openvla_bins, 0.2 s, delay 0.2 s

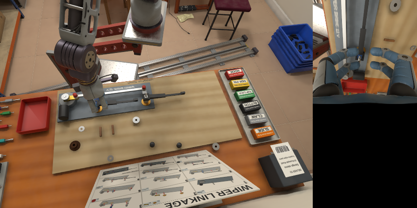R -220 -11 671, -6 45 89, 34 85 -41, 23, tips 19 -20 130, 18 20 130, -18 20 130, -18 -20 130. Base. Camera 1508, 5 -45 -89

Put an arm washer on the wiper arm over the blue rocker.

103 160 128 132 96 64 47 128 128 128 128 128 128 128 128 128 128 128 128 128 128 128
